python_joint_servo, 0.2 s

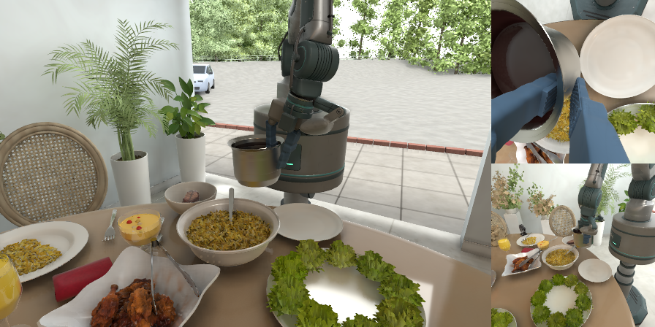R joints -27 30 129 -28 34 52, 394 112 188, -3 -30 -95, 1 95 -30, 12. Torso joints 253. Camera 1035 422 438, -79 -51 -34, -54 84 -1
arm.servo_j([-0.470, 0.524, 2.243, -0.483, 0.593, 0.913])
arm.gripper.move(0.012)
torso.move(0.253)

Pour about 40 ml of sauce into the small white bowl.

arm.servo_j([-0.361, 0.503, 2.250, -0.505, 0.583, 0.831])
arm.gripper.move(0.008)
